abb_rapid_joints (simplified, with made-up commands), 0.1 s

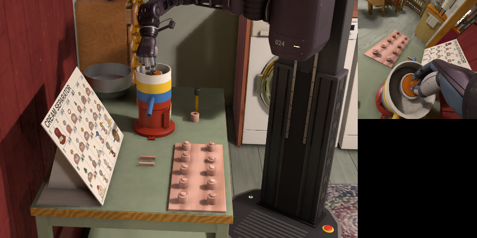R joints 90 95 -94 109 101 -57 -12, 388 -379 224, -14 6 -99, 91 40 -10, 6, tips 13 30 104, 20 50 105, 5 48 105, -9 35 48, -18 35 43. Torso joints 666. Base. Camera 1696 697 892, -72 -53 -45, -60 80 2
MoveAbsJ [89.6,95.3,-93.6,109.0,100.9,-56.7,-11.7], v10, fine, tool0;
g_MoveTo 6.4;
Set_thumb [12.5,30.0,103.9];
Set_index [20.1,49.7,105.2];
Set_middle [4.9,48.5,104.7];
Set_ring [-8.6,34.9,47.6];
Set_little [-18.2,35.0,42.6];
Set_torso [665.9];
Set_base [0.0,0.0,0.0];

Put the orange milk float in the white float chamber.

MoveAbsJ [89.6,95.3,-93.6,109.0,101.0,-56.7,-11.8], v10, fine, tool0;
g_MoveTo 0.0;
Set_thumb [13.5,35.1,102.9];
Set_index [19.1,45.7,104.2];
Set_middle [4.9,46.5,103.7];
Set_ring [-8.8,35.1,47.4];
Set_little [-17.9,35.0,42.5];
